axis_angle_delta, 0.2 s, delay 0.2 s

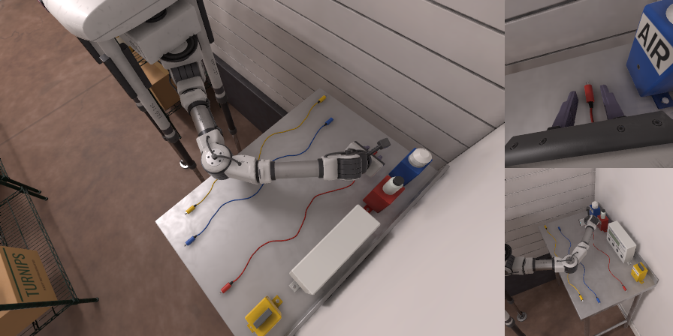R 857 257 21, 5 76 -65, 100 -6 0, 40. Base. Camera 920 -255 803, -37 23 -90, 69 72 -10

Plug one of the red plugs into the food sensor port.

position: 0.0 0.1 -0.5
base: 0.0 0.0 0.0
